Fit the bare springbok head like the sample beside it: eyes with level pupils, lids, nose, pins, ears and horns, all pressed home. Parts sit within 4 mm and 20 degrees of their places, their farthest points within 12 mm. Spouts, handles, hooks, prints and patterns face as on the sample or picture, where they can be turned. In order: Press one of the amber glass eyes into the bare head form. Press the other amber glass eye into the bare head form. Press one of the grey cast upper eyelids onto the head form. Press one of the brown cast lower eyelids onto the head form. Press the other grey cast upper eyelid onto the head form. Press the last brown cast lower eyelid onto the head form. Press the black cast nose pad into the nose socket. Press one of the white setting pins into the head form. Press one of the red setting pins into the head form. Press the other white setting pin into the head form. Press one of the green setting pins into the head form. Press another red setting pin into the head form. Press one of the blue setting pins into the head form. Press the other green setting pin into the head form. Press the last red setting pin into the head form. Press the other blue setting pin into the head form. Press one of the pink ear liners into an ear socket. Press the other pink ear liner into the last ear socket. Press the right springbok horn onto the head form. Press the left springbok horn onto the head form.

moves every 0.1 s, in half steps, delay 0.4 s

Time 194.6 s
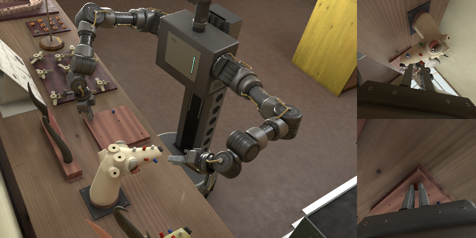C543 R434782540524597501496500600010e426687597 L521731445425551543437426478019e618694469

R500452500498500500500
R508436493491496496500
R518428483479490491500
R530420466470484487500
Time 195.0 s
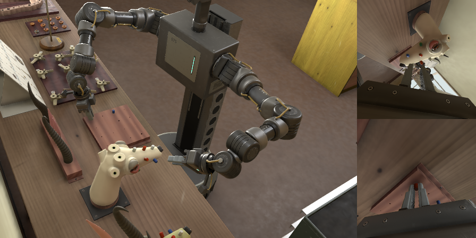C543 R434781539524597501496500600010e426686597 L521731445425551543437426478019e618694469

R547420447466482486500
R563422430466484488500
R573430420467484491500
R574436416471486492500e516490481
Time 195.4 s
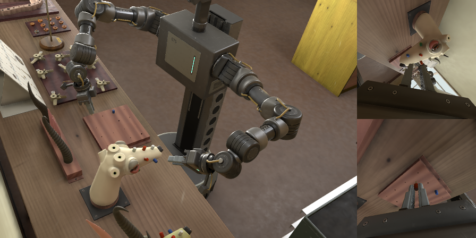C543 R436768537527596494492509599010e425680602 L521731445425551543437426478019e618694469

R577442412471488492500e521496472
R577448411471488494500e524498466
R577454412470488495500
R578458409470490495500
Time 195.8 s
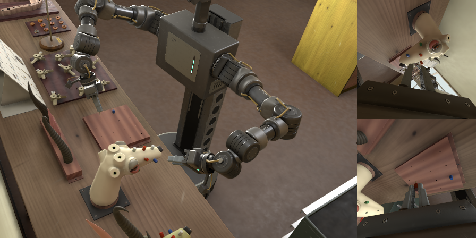C543 R447755526535591478483529594010e424676605 L521731445425551543437426478019e618694469

R580464407470490495500
R576470404468490497500
R575476402466490497500
R573484403466490499500
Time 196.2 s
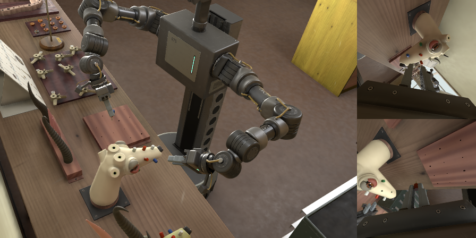C543 R463743506542583463476549584010e429676598 L521731445425551543437426478019e618694469

R565494408464490498500
R552504423466492499500
R535512442471494500500
R518512465480498500500e510524484
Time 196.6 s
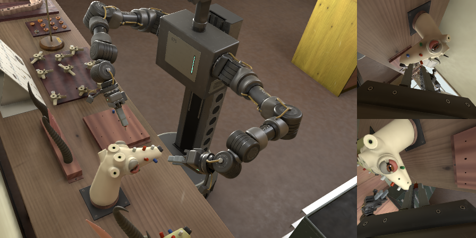C543 R479738487547573450472566570010e436680588 L521731445425551543437426478019e618694469

R508510483e503512495
R501504494496500501500 L500498502
hold
hold
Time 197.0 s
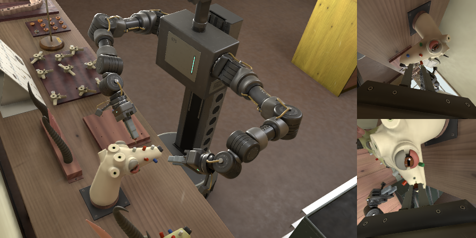C543 R489738473550561439469579553010e442688580 L521731445425551543437426478019e618694469

hold
hold
R500500502
hold
hold
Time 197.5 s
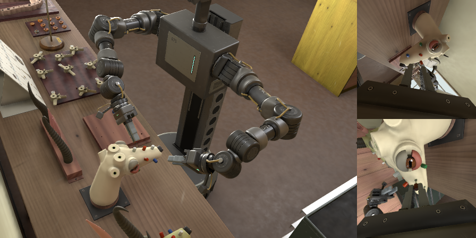C543 R489739472550559437468581550010e443690579 L521731445425551543437426478019e618694469

R500502498497500497500
R503504497
R503506495497500497500
R504506491
R505512485
R509516479
R508516481
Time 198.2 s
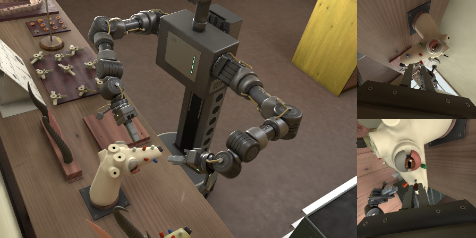C543 R490740471551557436470582549010e442691579 L521731445425551543437426478019e618694469

R507514487500502502500
R506514489
R505514489
R505514489
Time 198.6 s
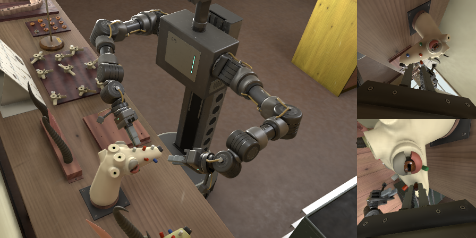C543 R491742468551557436470582548010e444693577 L521731445425551543437426478019e618694469

hold
hold
R501506496
R500500502500500500500
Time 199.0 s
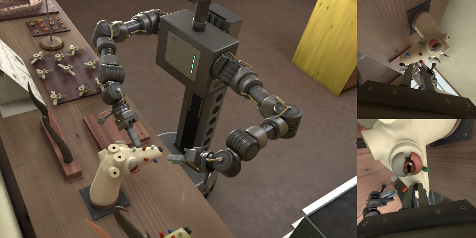C543 R491742468551556435470582548010e445694576 L521731446425551542437426478019e618694469

R500498502
R500498502
R500498502498500500500
hold
hold
